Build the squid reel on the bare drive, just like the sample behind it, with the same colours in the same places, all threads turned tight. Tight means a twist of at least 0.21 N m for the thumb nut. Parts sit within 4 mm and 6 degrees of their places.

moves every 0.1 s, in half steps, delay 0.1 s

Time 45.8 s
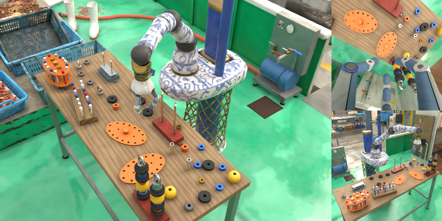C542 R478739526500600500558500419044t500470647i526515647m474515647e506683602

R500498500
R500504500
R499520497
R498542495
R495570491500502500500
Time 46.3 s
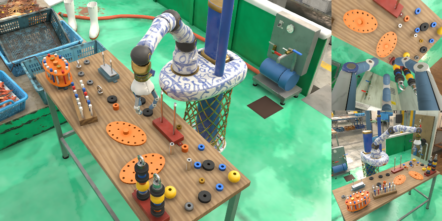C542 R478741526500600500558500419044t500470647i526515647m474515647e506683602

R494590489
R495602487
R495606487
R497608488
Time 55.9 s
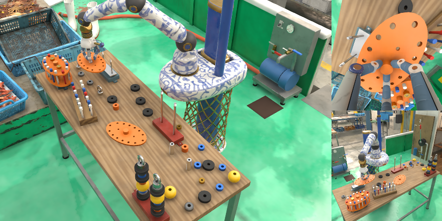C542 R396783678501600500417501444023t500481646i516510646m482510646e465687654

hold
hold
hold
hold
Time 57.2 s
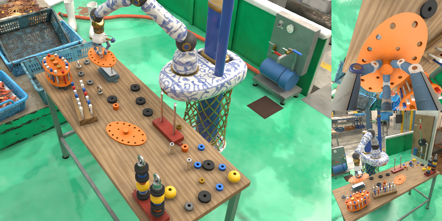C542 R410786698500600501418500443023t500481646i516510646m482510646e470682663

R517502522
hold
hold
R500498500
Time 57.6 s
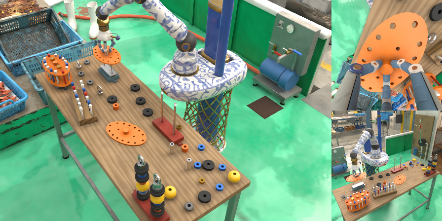C542 R415786704500600501418500443023t500481646i516510646m482510646e472680666

R500498500502498501500
hold
R500498500500500500500
hold
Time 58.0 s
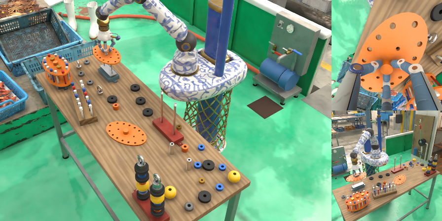C542 R415786704499600502418500442023t500481646i516510646m482510646e472680665

hold
Rt499521489i476486484
R498502499
R496504498
R496506498
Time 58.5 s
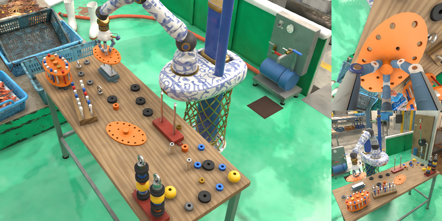C542 R414787704500600501418500443023t500481646i516510646m482510646e471681665

R498506499
R500508500
R502508501
R502508501
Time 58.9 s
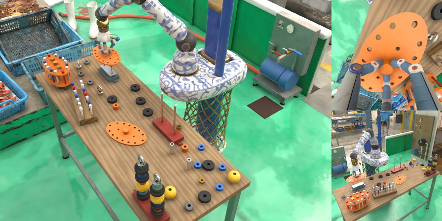C542 R414788704500600501418500443023t500481646i516509646m482510646e470682666

R500506500
R500504500
hold
hold
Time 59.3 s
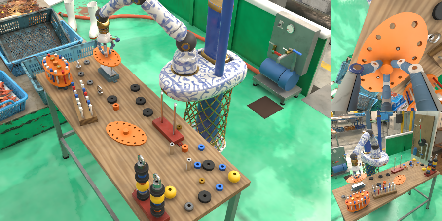C542 R414790704500600501418500443023t500481646i516509646m482510646e470682666

hold
R500512500
R500526500
R500542500t499521489m527484482
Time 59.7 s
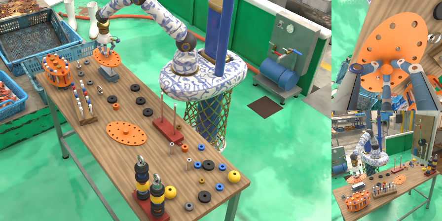C542 R414792704500600501418500443023t500481646i516509646m482510646e469683666

R500550500
R503556499
R502556501
R502552501
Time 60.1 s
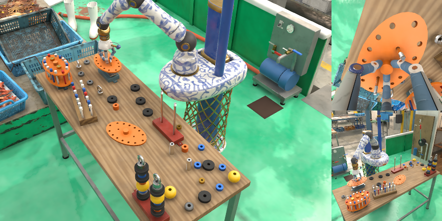C542 R414803704500600501418500443023t500481646i516510646m482510646e465687668

R501548498t499521489
R503538499t499521489i476486485
R502524501t499521489m527484483
R502510501t499521489m527484482
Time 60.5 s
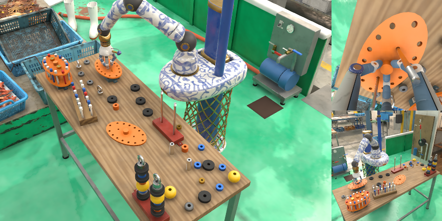C542 R414812704500600501418500443023t500481646i516510646m482510646e461693670

R500502500t499521489m527484483
Rt499521489
Rt499521489
R500500500t499516492i482489489m521487487
Rt500505498i493496497m508495497
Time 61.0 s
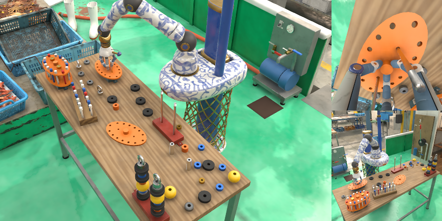C542 R414813704500600501418500443023t500481646i516510646m482510646e461693670

Rt500499500i501500500m499500500
Rt500499500i501501500m499501500
Rt500499500i501501500m499501500
Rt500498500i501501500m499501500
Rt500494500i505503500m496502500
Rt500494500i505503500m495503500
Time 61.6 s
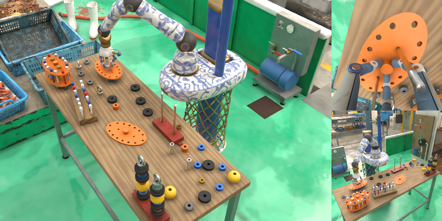C542 R414813704500600501418500443028t500478647i519511647m480512647e461694670

Rm497502500
hold
Ri501500500
Ri501500500
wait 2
R500480500e505490489
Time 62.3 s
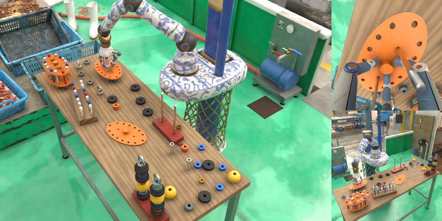C542 R414813704500600501418500443039t500472647i524514647m476514647e461694670

R500458500
R501430498
R501410498
R501394498
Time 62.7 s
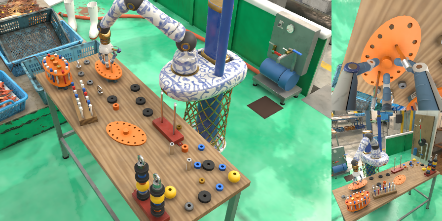C542 R414805704499600501418500443039t500472647i524514647m476514647e464689668

R505394489t500503500i498499500m503499500
R517416460t500504499i495497498m506497498
R533446427t500502500i498499500m502499500
R542472407
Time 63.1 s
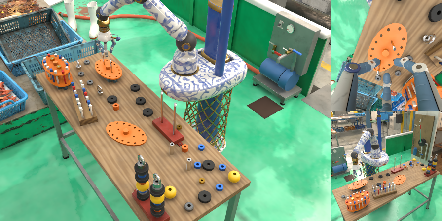C542 R416785701499600501418500443035t500475646i522513646m478513647e473678663

R544484401
R546490398
R548490399
R548490399
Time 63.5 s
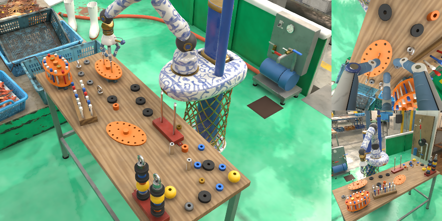C542 R425781680499600502418500443034t500475647i522513647m479513647e485670654

R548490399497500497500
R548490397
R548488399
R549488399
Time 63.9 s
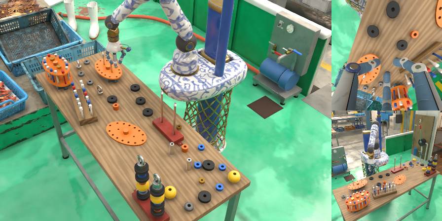C542 R435779659500600501418501443034t500475647i522513647m478513647e496664649

R551488400
R553486401
R553486401498500499500
R555486402
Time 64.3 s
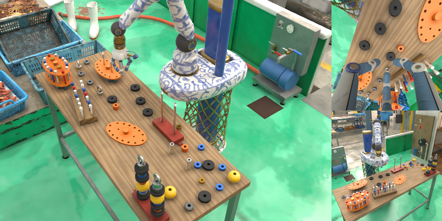C542 R445776639500600501418501443034t500475647i522513647m478513647e507661647

R554484404
R556484404
R558484405496498498500
R559484403
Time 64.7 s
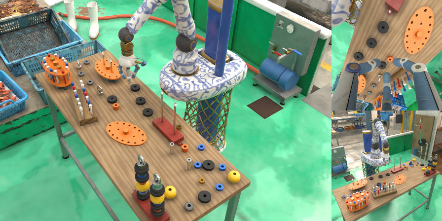C542 R456773618499600501418500443034t500475647i522513647m478513647e513660646

R559484403
R560486404499500497500
R562488407
R562488407
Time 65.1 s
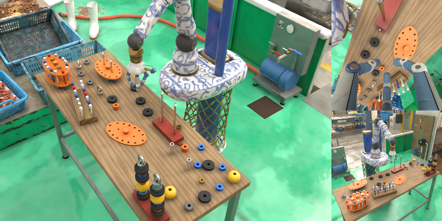C542 R469770599500600501419500442034t500475647i522513647m478513647e516660643

R562490407
R563494407
R564496410
R566498411
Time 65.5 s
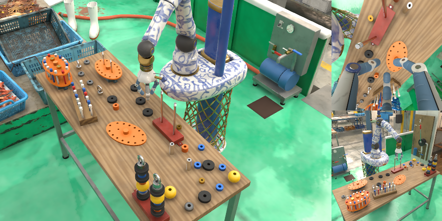C542 R482768579500600501418500442034t500475647i522513647m478513647e517661636

R566500411
R566506411e511520444
R568514412
R566530417
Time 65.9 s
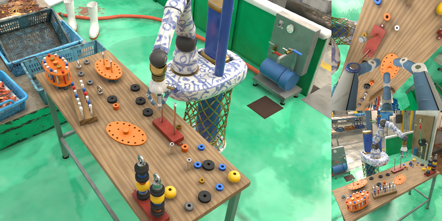C542 R495768560500600501418500442034t500475647i522513647m478513647e518665626

R558546425
R544568443
R532582461
R517582481
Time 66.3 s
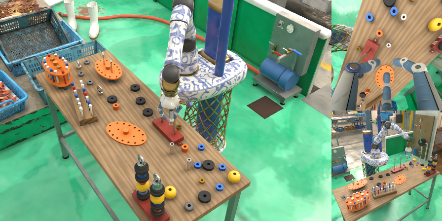C542 R507777545500600501418500442034t500475647i522513647m478513647e520672611

R506574492
R501570498
R497566501
R497556501
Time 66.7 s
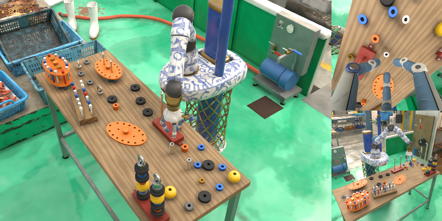C542 R510793542500600501419500442034t500475647i522513647m478513647e520679602

R499544502
R500526500
hold
hold
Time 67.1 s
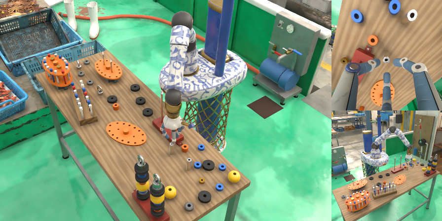C542 R510803542500600500419500442034t500475647i522513647m478513647e519683598

hold
hold
R499514502
R498530504t500502500i498499500m502499500
R498540504t500504499i496497499m505497498
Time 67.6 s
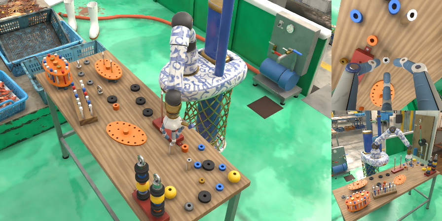C542 R510804542500600500419500442034t500475647i522513647m478513647e519683597

R498540504t500502500i498499500m501499500
R501536503
R500532500
R500518500
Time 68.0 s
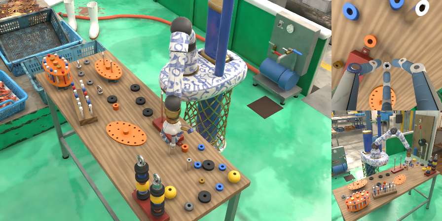C542 R510812542500600500419500442029t500477646i520511646m481511647e518688594

hold
hold
Rt500503500i498499500m503498500
R500500500t500505500i496498500m505497500
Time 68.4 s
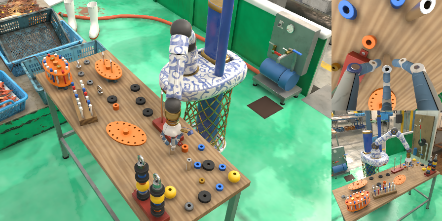C542 R510814542500600500419500442030t500477647i520511647m480512647e518689593

Rt500505500
Rt500505500i496497500m505497500
Rt500505500i496497500m505497500
Rt500505500i496497500m503498500
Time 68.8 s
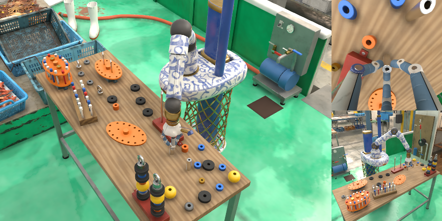C542 R510814542500600500419500442019t500483647i516509647m485509647e518689593

Rt500503498i496498498m505497497
Rt500509495i488494493m512493492
Rt500514492i482490488m519489488
Rt500515492i481489488m519489488
